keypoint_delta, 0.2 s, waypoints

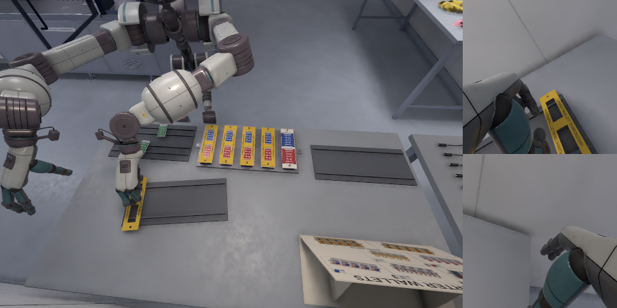R -595 602 289, 0 100 0, -44 0 -90, 119, tips 21 -14 152, 30 130 154, 6 130 154. L -351 692 316, 0 100 -6, -6 6 100, 13, tips 24 -34 133, 26 -82 136, 8 -54 93. Base. Camera 761, -2 82 57, 100 3 0

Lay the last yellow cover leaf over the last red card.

R500500501t500500500i500500500m500500500 L477509490500501496500500496t500501500i500499500m500500499 B500500500
